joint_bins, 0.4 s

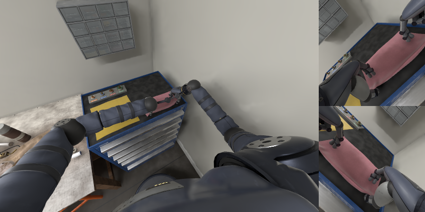R joints 18 34 -12 94 40 -68 -5, 570 -306 986, 0 0 -100, 96 30 0, 39, tips 15 19 125, 25 74 126, 6 73 125, -10 41 63, -21 39 58. L joints 66 0 -94 79 29 -77 87, 541 -109 985, 0 0 -100, -100 1 0, 38, tips 15 -20 125, 25 -73 127, 8 -72 126, -10 -41 63, -21 -39 58. Torso joints 872. Base. Head -20 52. Camera 121 -26 1576, 58 -21 -79, -34 -94 0

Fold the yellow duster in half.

125 131 130 137 129 124 131 129 128 128 128 128 130 128 128 128 128 128 128 130 128 128 129 129 130 129 136 128 121 130 127 128 127 128 128 128 128 128 126 128 128 128 129 128 128 128 128 128 128 128 128 128
